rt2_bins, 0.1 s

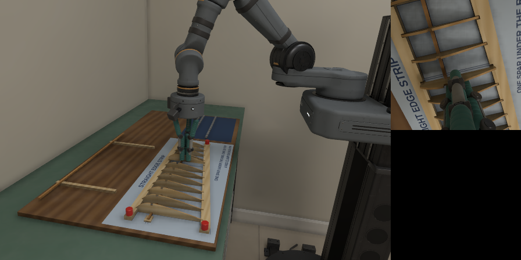R 508 152 844, 0 0 -100, -87 -50 0, 7. Base. Camera 331 941 1224, 18 -92 -34, -98 -20 4

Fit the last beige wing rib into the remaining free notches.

0 129 129 128 128 128 128 245 128 128 128
